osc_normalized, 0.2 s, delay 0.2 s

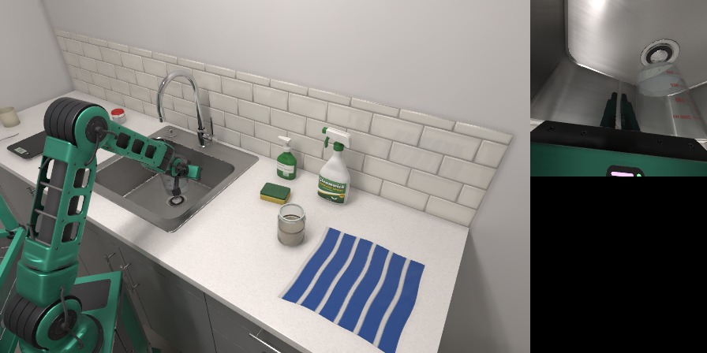R 630 557 855, 27 65 -71, -91 41 3, 9. Camera 689 -616 1713, 15 78 -60, 98 -20 -2

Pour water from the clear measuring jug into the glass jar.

[-0.003, -0.003, 0.007, 0.000, 0.000, 0.000, 1.00]
